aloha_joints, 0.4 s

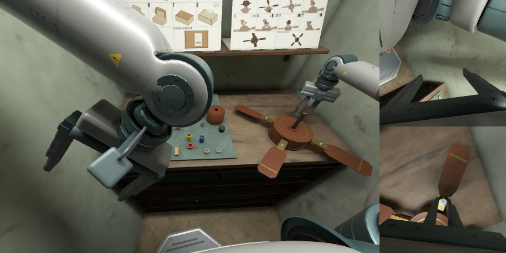R joints 79 76 -77 75 -94 91 42, 547 -688 72, 0 0 -100, -69 -73 0, 23. L joints 130 4 -96 136 -40 102 -79, 276 147 290, 2 71 -70, 30 67 68, 128. Torso joints 711. Base. Camera 133 -19 557, 67 -13 -73, -19 -98 0
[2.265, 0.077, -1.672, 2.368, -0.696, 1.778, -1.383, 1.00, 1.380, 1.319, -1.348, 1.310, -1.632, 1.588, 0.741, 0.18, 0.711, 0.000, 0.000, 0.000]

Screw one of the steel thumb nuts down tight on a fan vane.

[2.264, 0.076, -1.673, 2.368, -0.697, 1.777, -1.382, 1.00, 1.376, 1.314, -1.346, 1.304, -1.634, 1.592, 1.815, 0.00, 0.712, 0.000, 0.000, 0.000]
